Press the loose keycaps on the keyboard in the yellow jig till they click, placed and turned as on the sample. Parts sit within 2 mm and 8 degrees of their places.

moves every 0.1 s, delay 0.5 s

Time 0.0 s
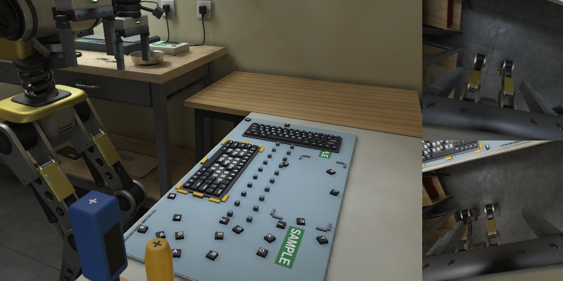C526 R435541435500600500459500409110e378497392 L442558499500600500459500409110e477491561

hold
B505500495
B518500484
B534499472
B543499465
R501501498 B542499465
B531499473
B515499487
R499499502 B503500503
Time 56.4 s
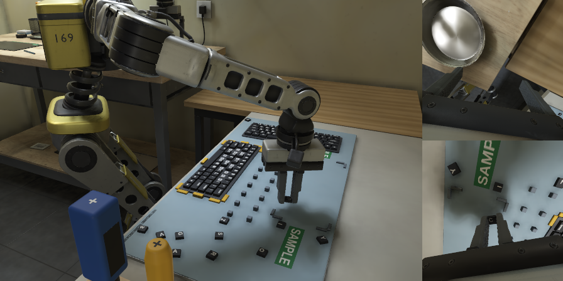C526 R533607404500600500401500487016e469524386 L455558601500600500598500479110e393518634

R474500551501472500500
R474500551500473501500
R475501549500474501500
R479503541501478500500e525505514
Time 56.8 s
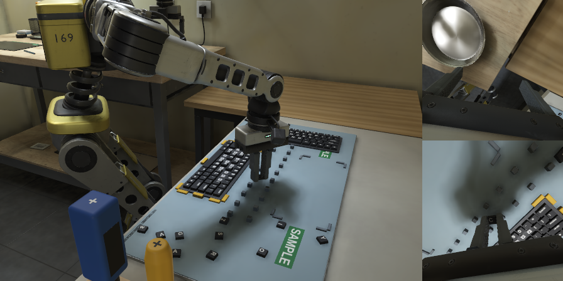C526 R522607427500600499415500448016e469525386 L455558601500600500598500479110e393518634

R484505531501484500500
R492503517500491500500
hold
hold
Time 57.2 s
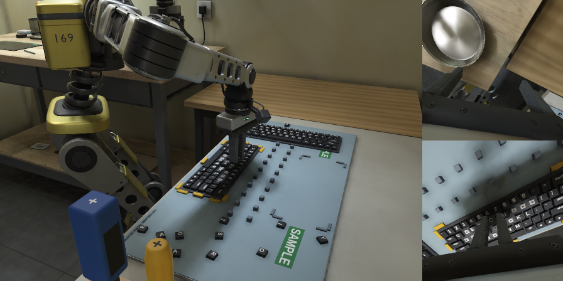C526 R511607449500600499443500418016e478528390 L455558601500600500598500479110e393518634

hold
R501503500500501500500
R501506500500501500505
hold
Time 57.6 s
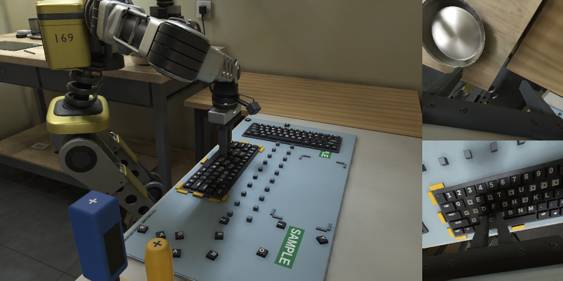C526 R506608458500600500457500410016e484529394 L455558601500600500598500479110e393518634

hold
hold
hold
R500499500
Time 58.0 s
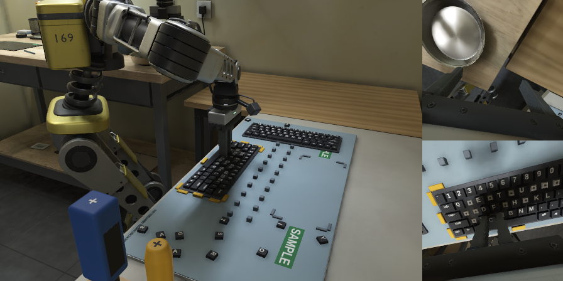C526 R507609457500600500456500410018e484529394 L455558601500600500598500479110e393518634

R501497500500500500479
R501497500
hold
hold
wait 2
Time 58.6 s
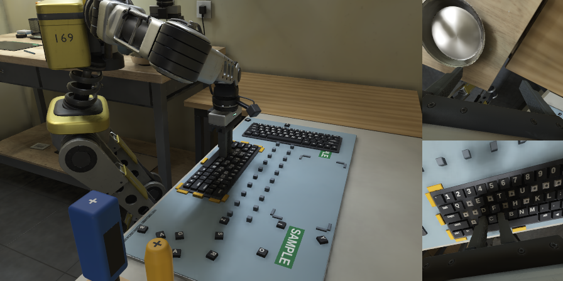C526 R507609457500600500456500410021e484529394 L455558601500600500598500479110e393518634

hold
hold
R500501500
R500505500
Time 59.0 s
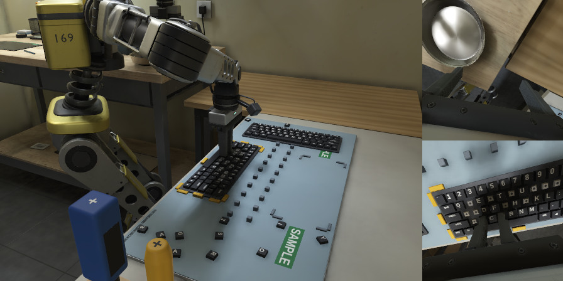C526 R507609457500600500456500410003e484529394 L455558601500600500598500479110e393518634

R500509500
R499508500
hold
hold
R499500500
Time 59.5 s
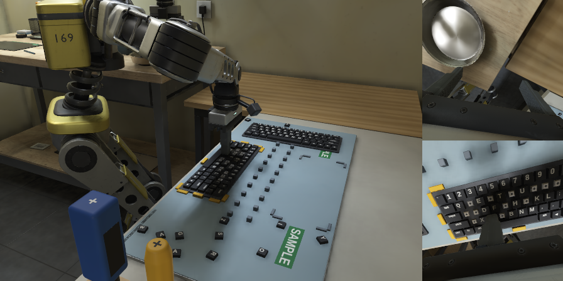C526 R507609457500600500456500410000e484529394 L455558601500600500598500479110e393518634

R498493497501501501518
R494490485500505500500
R487493470500509500500
R481498455500512500500
R477500446500515500500
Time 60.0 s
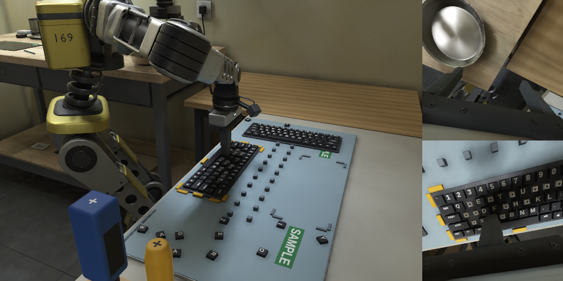C526 R507609457501600499456500410000e484529394 L455558601500600500598500479110e393518634

R475500442500516500500
R475500442500516500500e432481489
R475500442500516500500e436482497
R476500442500516500500e442482503
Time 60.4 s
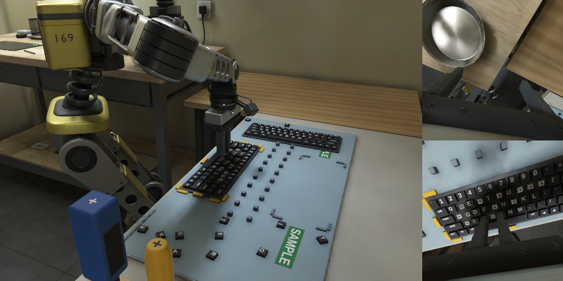C526 R503607448500600500448500415018e470525386 L455558601500600500598500479110e393518634

R475500441500516501500e449483507
R475500441500516501500e457485509
R475500441499517500500e464489511
R476501444499516500500e471493510
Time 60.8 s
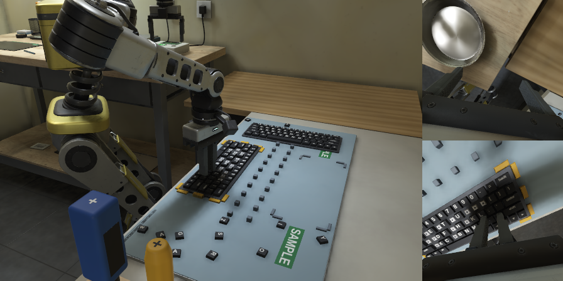C526 R491607420501600500427501432018e441517381 L455558601500600500598500479110e393518634

R480503453500513500500e480498507
R486505465500510500500e490501503
R492504481
hold
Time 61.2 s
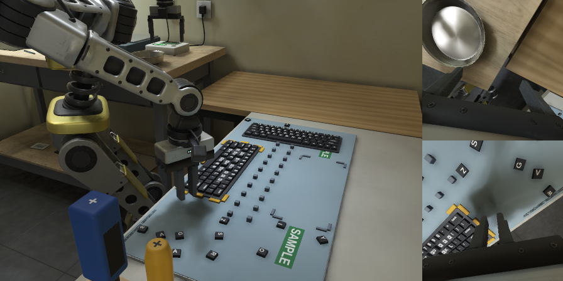C526 R479607394500600500412500452018e421510385 L455558601500600500598500479110e393518634

hold
R501500500
R501501500
R500505500
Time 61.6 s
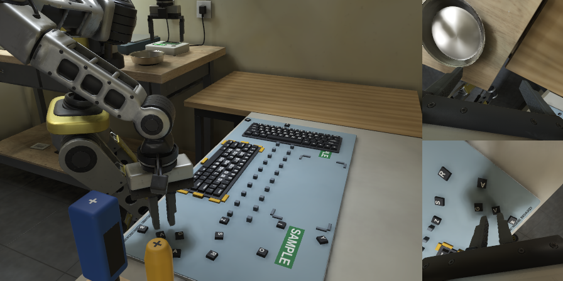C526 R473608379500600501406500466018e415510387 L455558601500600500598500479110e393518634

R499509500
R500509500
R500507501
R501504501
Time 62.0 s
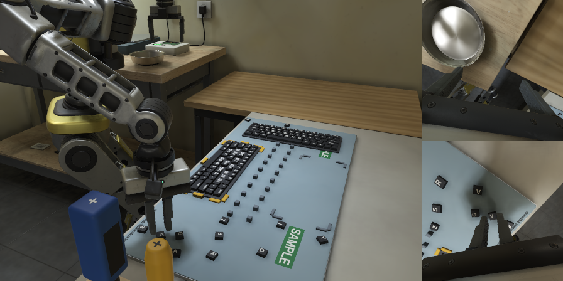C526 R473608379500600500406500466018e415510387 L455558601500600500598500479110e393518634

hold
hold
R500501500500501500497
hold
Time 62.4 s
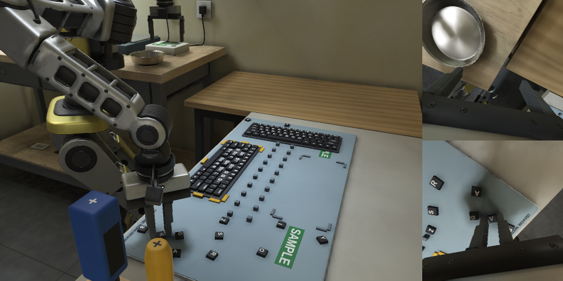C526 R473612379500600500406500465018e417511386 L455558601500600500598500479110e393518634

R500501500500500500500
R500501499500499500497
hold
R500501500500500500496
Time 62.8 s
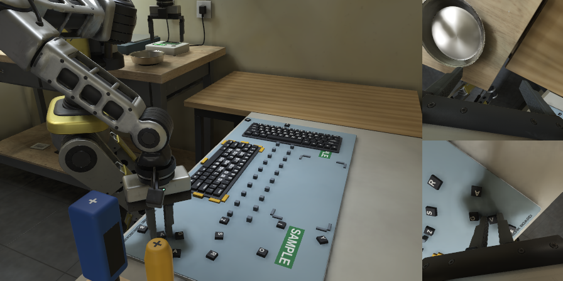C526 R473612379500600500406500466016e417511386 L455558601500600500598500479110e393518634

R500501500500500500509
hold
hold
R499492500
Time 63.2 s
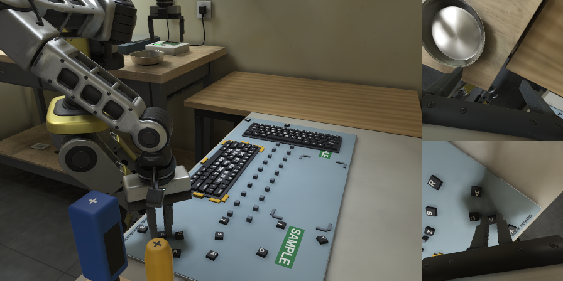C526 R473612379500600500406500466016e417511386 L455558601500600500598500479110e393518634

R500484502
R506486514500496500500e496496502
R512493528500492500500
R518497542500488500500
R522499551500485500500
R523500555500483500500e531510490
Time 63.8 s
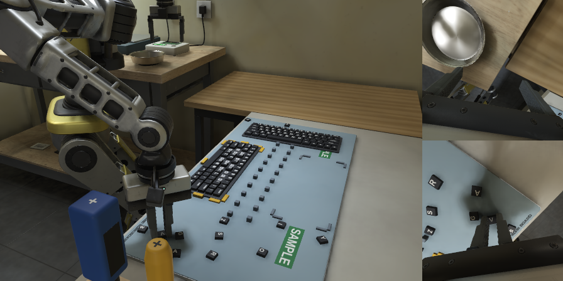C526 R473610379500600500406500466016e416510387 L455558601500600500598500479110e393518634

R523501555501483500500e535514490
R523500555501484500500e544515492
R523500555500484500500e550516494
R523500555500484500500e556520499
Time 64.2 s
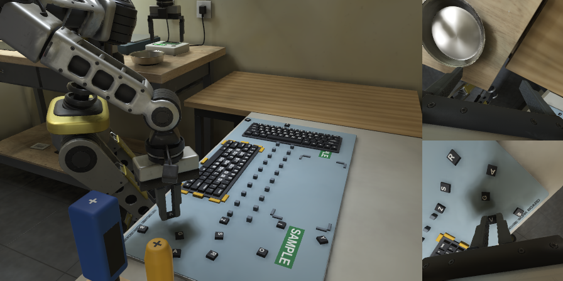C526 R479607393500600500412500453016e422510385 L455558601500600500598500479110e393518634

R523500555500484500500
R524500555500483500500
R523501553501484500500
R518503545501487500500
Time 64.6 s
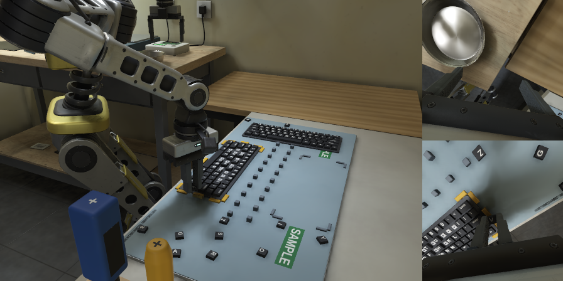C526 R489607417500600500427500432016e441516381 L455558601500600500598500479110e393518634

R513505533500490500500
R507504518
hold
hold
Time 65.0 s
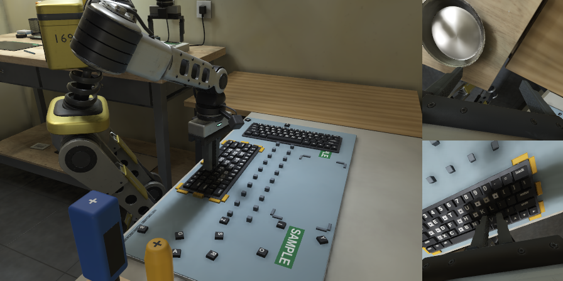C526 R500607441500600499446499416016e468525385 L455558601500600500598500479110e393518634

hold
R500500500500499500500
hold
R501501500
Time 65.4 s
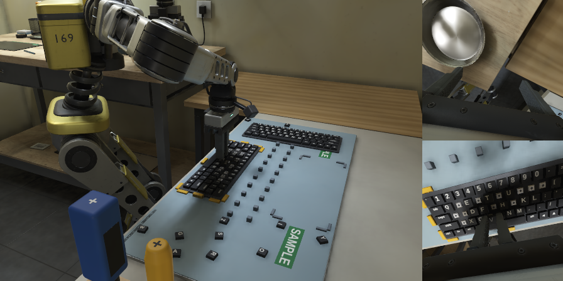C526 R504608453500600499456499410016e479528391 L455558601500600500598500479110e393518634

R501503500
R501504500500500500510
R501502500500500500505
hold
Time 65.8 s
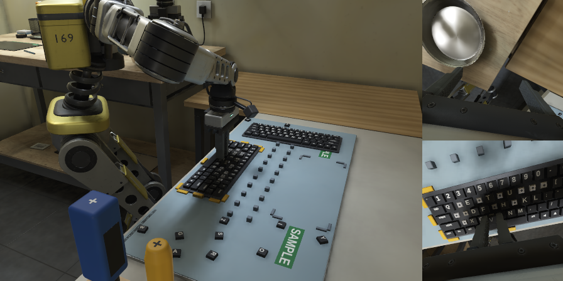C526 R504608453500600500457500410016e479528390 L455558601500600500598500479110e393518634

hold
R500499500
R500497501
R500496501500500500479
